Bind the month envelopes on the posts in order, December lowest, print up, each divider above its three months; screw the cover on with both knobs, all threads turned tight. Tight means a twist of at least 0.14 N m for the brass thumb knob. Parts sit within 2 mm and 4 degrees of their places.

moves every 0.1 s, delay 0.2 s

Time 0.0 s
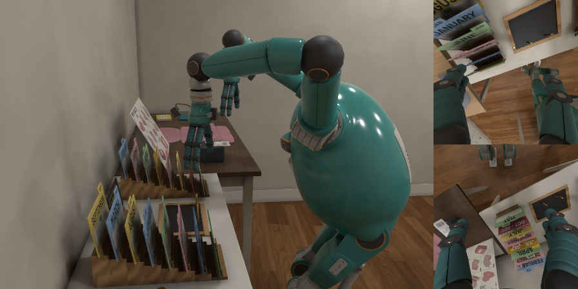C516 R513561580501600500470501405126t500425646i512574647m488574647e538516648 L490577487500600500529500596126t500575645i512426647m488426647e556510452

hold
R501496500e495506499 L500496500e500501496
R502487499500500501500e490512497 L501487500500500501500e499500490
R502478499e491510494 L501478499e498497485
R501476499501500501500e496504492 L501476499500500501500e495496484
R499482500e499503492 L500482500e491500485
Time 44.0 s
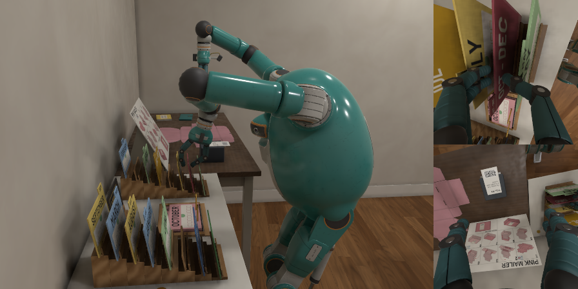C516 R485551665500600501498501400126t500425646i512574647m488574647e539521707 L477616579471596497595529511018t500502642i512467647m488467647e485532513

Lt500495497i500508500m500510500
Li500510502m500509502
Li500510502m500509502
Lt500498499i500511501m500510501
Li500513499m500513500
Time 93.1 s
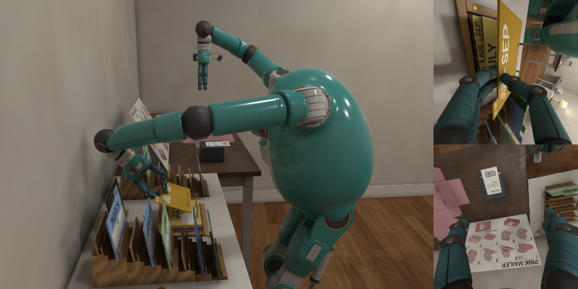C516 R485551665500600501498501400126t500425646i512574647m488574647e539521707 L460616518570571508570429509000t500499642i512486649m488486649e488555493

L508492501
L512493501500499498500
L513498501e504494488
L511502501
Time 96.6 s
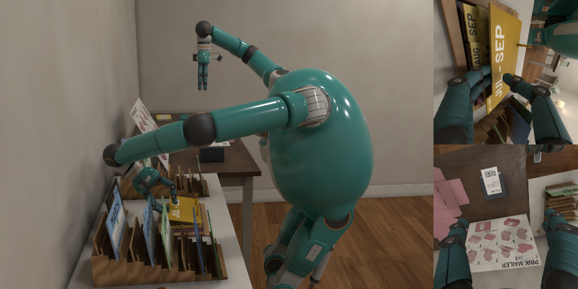C516 R485551665500600501498501400126t500425646i512574647m488574647e539521707 L467626519573568508568427509016t500503642i512469650m488469650e490559490

L484491495499499507500
L487483488498500511500
L495477481498501515500i500500499m500500499
L501473475498500517500i500499498m500499498
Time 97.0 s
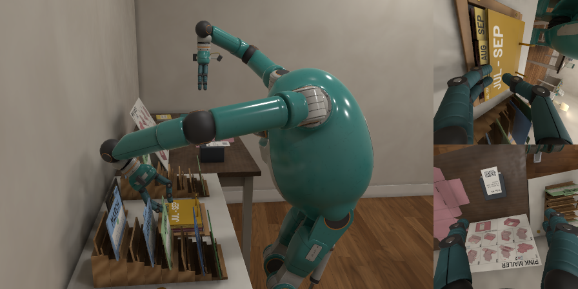C516 R485551665500600501498501400126t500425646i512574647m488574647e539521707 L462624517568573508572432511016t500502642i512469650m488469650e489557489

L504472474499500518500i500499497m500499497e526464456
L505473473499500518500e530466459
L506473473498500518500i500499499
L506475473498500517500
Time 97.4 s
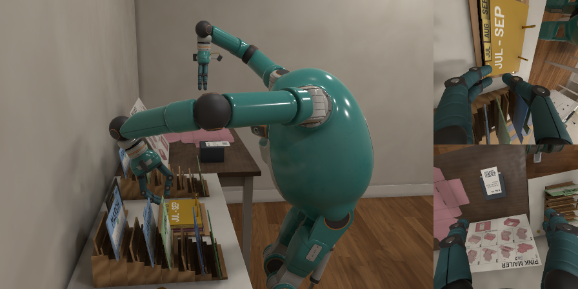C516 R485551665500600501498501400126t500425646i512574647m488574647e539521707 L463612506547588505588453512016t500502642i512469648m488469648e498543472

L506476471498500517500m500499500
L506480469498500517500
L506483467498500517500
L507487466498501517500
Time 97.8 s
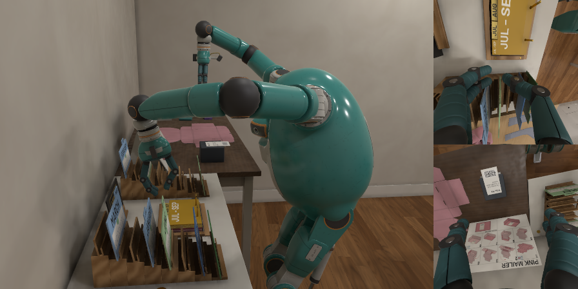C516 R485551665501600501498501400126t500425646i512574647m488574647e539521707 L465602494521598502597478513017t500502642i512468647m488468647e513532457

L507491465498501518500
L507496463498500518500
L507500462498500517500
L507502462498500516500
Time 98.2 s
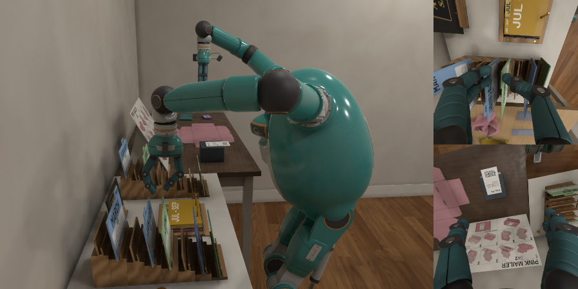C516 R485551665500600501498501400126t500425646i512574647m488574647e539521707 L467597479494600499599506512017t500502642i512468647m488468647e533527446

L506504463498500513500
L505505468499500508500
L503505476
L501502487
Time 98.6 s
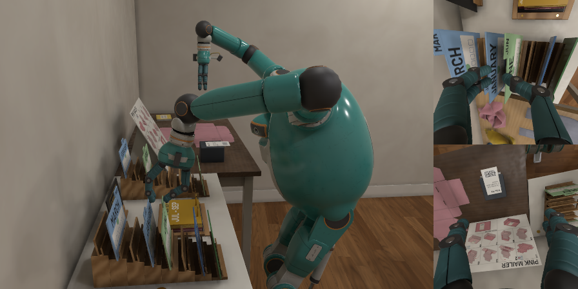C516 R485551665500600501498501400126t500425646i512574647m488574647e539521707 L470598462473596496596527512017t500502642i512468647m488468647e553525441

L500501496
hold
hold
hold
L501506500
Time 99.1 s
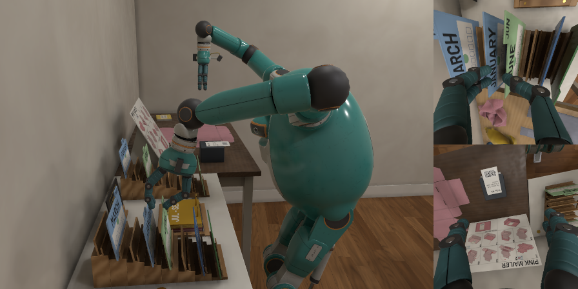C516 R485551665500600501498501400126t500425646i512574647m488574647e539521707 L470599458472596496595528512017t500502642i512468647m488468647e556524441

L501514500
L502519500501501500500
L503520500
L503518500
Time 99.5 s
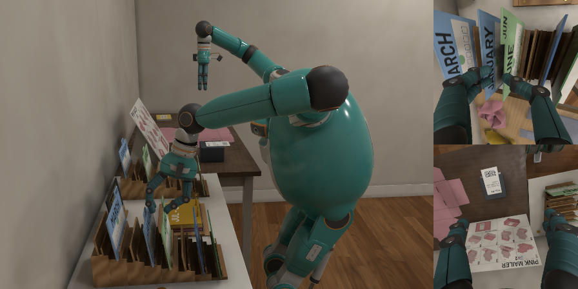C516 R485551665500600501498501400126t500425646i512574647m488574647e539521707 L471603458472596496595528512017t500502642i512468647m488468647e556524441

L503515500
L502508500
hold
L500500500
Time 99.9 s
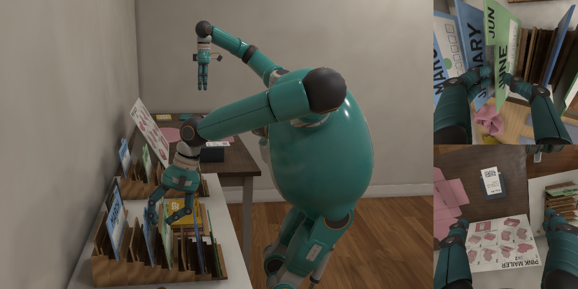C516 R485551665500600501498501400126t500425646i512574647m488574647e539521707 L472610458472596497595528511017t500502642i512468647m488468647e555525441

hold
Lt500495497i500509500m500510500
Li500510502m500510502
Li500510501m500510501
Lt500498499i500511500m500511500
Li500513499m500513499
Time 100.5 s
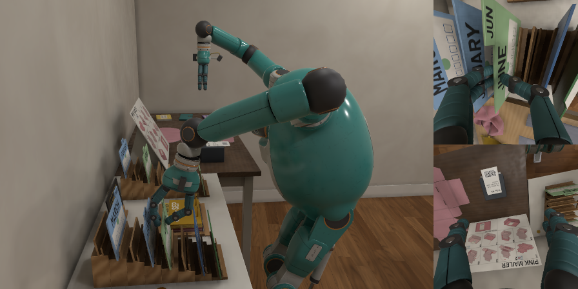C516 R485551665500600501498501400126t500425646i512574647m488574647e539521707 L472610458472596497595528511006t500498639i512475648m488475648e555525440

Li500513498m500513498
Lt500499499i500514498m500513498
Lt500498499i500515496m500514497
Lm500515496
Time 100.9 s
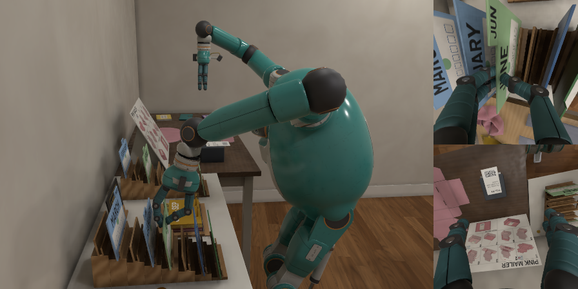C516 R485551665500600501498501400126t500425646i512574647m488574647e539521707 L472610458472596497595528511000t500499640i512485648m488485648e555525440

Lt500494499i500512496
Lt500492498
Lt500489497
hold
L501501500
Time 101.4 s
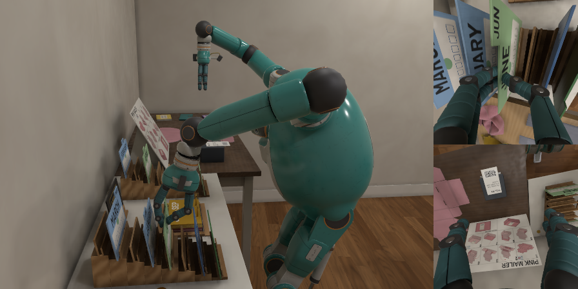C516 R485551665500600501498501400126t500425646i512574647m488574647e539521707 L472610458472596497595529511000t500500641i512487649m488487649e555525440

L499491500
L496480502500500499500
L492470512500500496500
L490468523501500492500
